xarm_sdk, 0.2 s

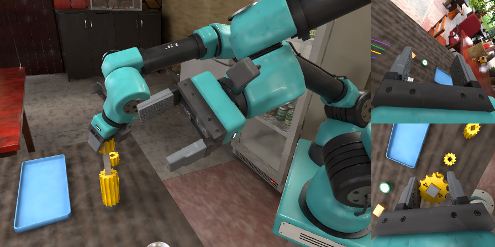R 610 385 238, 54 -5 -84, -8 -100 1, 49. L 317 554 429, 54 78 -31, 79 -35 50, 72. Camera 156 800 602, 40 -79 -46, -88 -48 5
right.set_servo_cartesian([609.8, 384.9, 237.6, 179.6, -32.8, -4.2])
right.set_gripper_position(442)
left.set_servo_cartesian([317.4, 554.2, 429.2, 121.7, -53.8, 118.8])
left.set_gripper_position(650)

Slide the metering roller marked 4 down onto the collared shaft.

right.set_servo_cartesian([609.3, 385.1, 227.0, 179.5, -41.0, -4.0])
right.set_gripper_position(427)
